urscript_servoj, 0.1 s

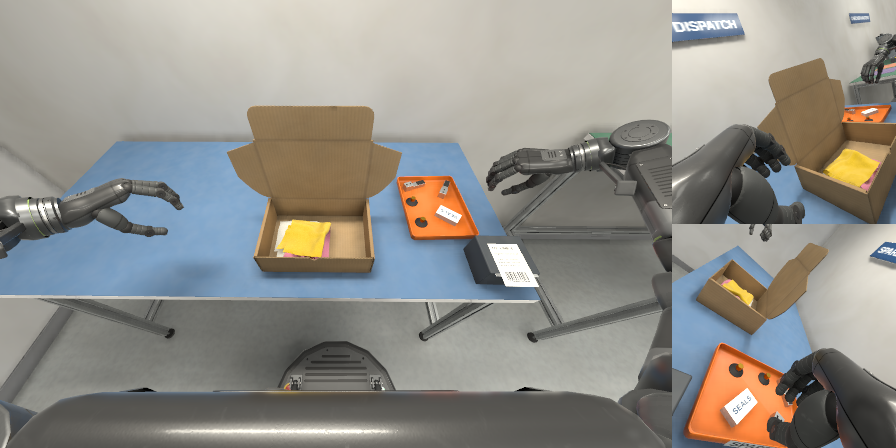R joints 56 60 -37 59 117 -87 -85, 506 -432 959, 17 24 -96, 26 93 28, 25, tips 15 27 124, 21 67 125, 4 67 125, -13 68 122, -28 70 109. L joints 76 103 -87 113 -19 40 117, 364 338 1022, 16 -56 -81, -74 47 -48, 44, tips 15 -17 124, 21 -76 125, 4 -76 125, -13 -76 122, -28 -78 110. Torso joints 297. Base. Head 0 52. Camera 84 -3 1379, 59 0 -81, 0 -100 0
servoj([0.9762, 1.0555, -0.6529, 1.0304, 2.0477, -1.5139, -1.4759]) # right
rq_move(188) # right
set_thumb([0.015, 0.027, 0.124]) # right
set_index([0.021, 0.067, 0.125]) # right
set_middle([0.004, 0.067, 0.125]) # right
set_ring([-0.013, 0.068, 0.122]) # right
set_little([-0.028, 0.070, 0.109]) # right
servoj([1.3310, 1.7890, -1.5185, 1.9778, -0.3389, 0.6946, 2.0359]) # left
rq_move(139) # left
set_thumb([0.015, -0.017, 0.124]) # left
set_index([0.021, -0.076, 0.125]) # left
set_middle([0.004, -0.076, 0.125]) # left
set_ring([-0.013, -0.076, 0.122]) # left
set_little([-0.028, -0.078, 0.110]) # left
set_torso([0.297])
set_base([0.000, 0.000, 0.0000])
set_head([-0.0010, 0.9012])

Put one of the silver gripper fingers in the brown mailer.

servoj([0.9746, 1.0577, -0.6527, 1.0396, 2.0476, -1.5100, -1.4704]) # right
servoj([1.3323, 1.7902, -1.5219, 1.9736, -0.3336, 0.6992, 2.0295]) # left
set_ring([-0.012, -0.077, 0.121]) # left
set_base([0.006, -0.035, -0.0001])
